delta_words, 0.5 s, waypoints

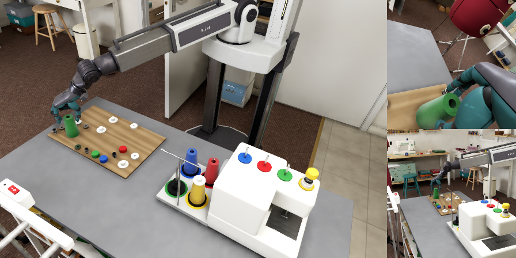R -459 711 852, -1 100 0, -98 -1 -18, 51, tips 15 16 122, 24 83 123, 6 80 123, -9 32 78, -18 32 70. Base. Camera 798, 4 65 76, 100 -6 0

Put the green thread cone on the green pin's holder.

R right 0 close 5t500501500i500497500m500495500r500500501l500500501 B500500500
